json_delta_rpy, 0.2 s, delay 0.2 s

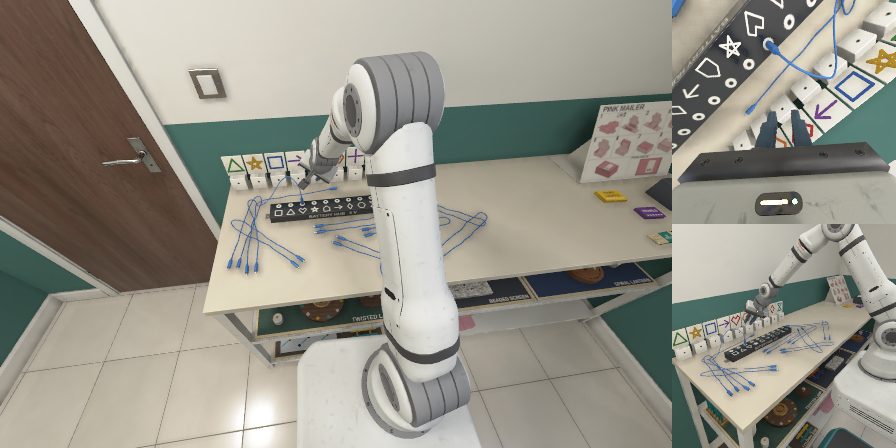R 693 156 140, 58 16 -79, 38 81 45, 19. Base. Camera 1 143 687, 64 -6 -76, -9 -100 0

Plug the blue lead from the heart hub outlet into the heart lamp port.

{"arm": {"position": {"x": 23.1, "y": -22.2, "z": -4.1}, "rotation": {"roll": 0.8, "pitch": 8.7, "yaw": -10.5}}}
